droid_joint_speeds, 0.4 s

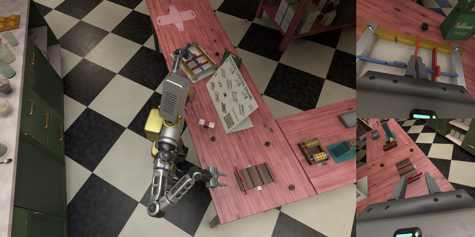R joints 65 84 -37 138 -111 67 45, 434 -266 1216, 83 18 -53, 21 -98 0, 46. L joints -39 44 105 62 -114 72 -45, 20 836 1027, 55 56 -61, 71 -70 0, 5. Torso joints 473. Base. Camera 301 -648 2547, -15 47 -87, 97 25 -3

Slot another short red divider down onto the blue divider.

[0.00, 0.00, 0.00, 0.00, 0.00, 0.00, 0.00, 0.58, 0.03, -0.02, -0.03, -0.03, 0.01, -0.04, -0.04, 1.00, 0.000, 0.000, 0.000, 0.000]
